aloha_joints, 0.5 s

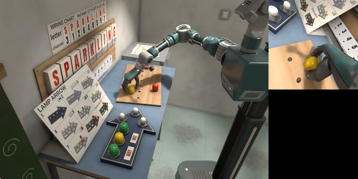R joints 94 63 -113 99 78 -34 16, 573 -247 47, 1 0 -100, 89 45 1, 58, tips 15 10 124, 23 83 126, 6 83 126, -10 40 66, -22 39 59. Torso joints 703. Base. Camera 600 836 758, -4 -83 -55, -100 2 3
[1.643, 1.101, -1.970, 1.730, 1.366, -0.601, 0.276, 0.60, 0.015, 0.010, 0.124, 0.023, 0.083, 0.126, 0.006, 0.083, 0.126, -0.010, 0.040, 0.066, -0.022, 0.039, 0.059, 0.703, 0.000, 0.000, 0.000]

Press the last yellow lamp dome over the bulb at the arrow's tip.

[1.644, 1.103, -1.970, 1.732, 1.365, -0.602, 0.276, 0.23, 0.015, 0.025, 0.124, 0.023, 0.068, 0.125, 0.006, 0.067, 0.125, -0.010, 0.040, 0.066, -0.021, 0.039, 0.059, 0.703, 0.000, 0.000, 0.000]
